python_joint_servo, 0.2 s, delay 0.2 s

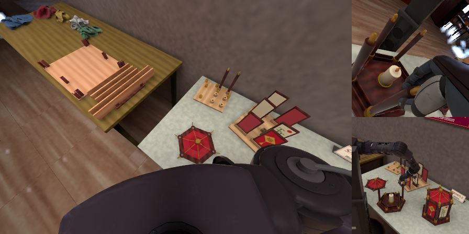R joints 63 134 -121 102 133 -68 -150, -18 -440 200, 0 1 -100, 3 100 1, 11, tips 12 26 104, 19 49 105, 5 50 105, -9 36 47, -18 35 43. Torso joints 752. Base. Camera 111 -15 695, 46 -10 -88, -21 -98 0
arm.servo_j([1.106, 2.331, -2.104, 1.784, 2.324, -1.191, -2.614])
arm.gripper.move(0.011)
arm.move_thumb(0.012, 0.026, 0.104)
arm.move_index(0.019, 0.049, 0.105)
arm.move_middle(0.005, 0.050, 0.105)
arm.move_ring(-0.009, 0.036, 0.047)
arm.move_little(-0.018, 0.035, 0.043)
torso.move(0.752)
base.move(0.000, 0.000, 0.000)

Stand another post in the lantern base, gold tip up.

arm.servo_j([1.139, 2.303, -2.151, 1.758, 2.318, -1.169, -2.623])
arm.gripper.move(0.000)
arm.move_thumb(0.015, 0.050, 0.095)
arm.move_index(0.018, 0.039, 0.101)
arm.move_middle(0.005, 0.040, 0.100)
arm.move_little(-0.018, 0.034, 0.044)
